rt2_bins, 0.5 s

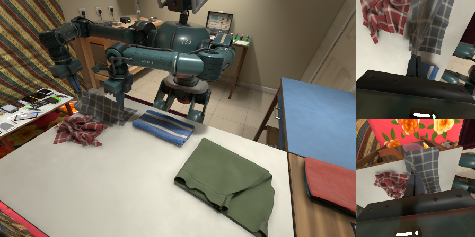R 438 -326 874, -4 17 -98, -100 -2 4, 2. L 437 -90 876, -4 -15 -99, -100 -1 4, 2. Base. Camera 889 336 1275, -73 -27 -62, -40 91 7

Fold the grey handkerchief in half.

0 108 126 103 130 107 126 247 102 125 103 129 108 138 247 128 128 128
